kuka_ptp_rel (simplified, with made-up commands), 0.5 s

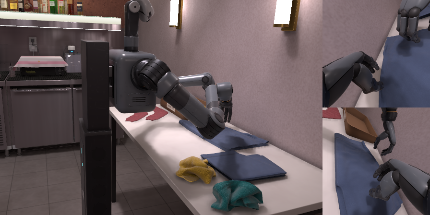R joints 41 27 -47 102 40 -69 16, 580 35 915, 2 0 -100, 69 73 2, 35, tips 17 21 124, 26 73 125, 6 72 125, -15 73 121. L joints 40 45 -32 88 61 -64 -6, 675 201 915, 1 0 -100, -78 62 0, 38, tips 17 -20 124, 26 -74 125, 6 -74 125, -15 -74 121. Torso joints 661. Base. Camera -302 -1245 1367, 36 90 -25, 93 -37 4

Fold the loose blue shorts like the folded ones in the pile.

R: PTP_REL {A1 -1.45, A2 1.21, A3 -0.40, A4 4.33, A5 1.18, A6 -1.32, A7 -1.30}
R: GRIP(51.8)
R: SET_thumb({thumb_x 0.0, thumb_y -4.6, thumb_z 0.0})
R: SET_index({index_x 0.2, index_y 4.9, index_z 0.0})
R: SET_middle({middle_x 0.0, middle_y 4.8, middle_z 0.0})
R: SET_ring({ring_x -0.2, ring_y 4.9, ring_z 0.0})
L: PTP_REL {A1 0.18, A2 0.19, A3 0.48, A4 0.12, A5 3.42, A6 -0.86, A7 -4.50}
L: GRIP(52.2)
L: SET_thumb({thumb_x 0.0, thumb_y 3.0, thumb_z 0.0})
L: SET_index({index_x 0.2, index_y -2.9, index_z 0.0})
L: SET_middle({middle_x 0.0, middle_y -2.9, middle_z 0.0})
L: SET_ring({ring_x -0.1, ring_y -2.7, ring_z 0.0})
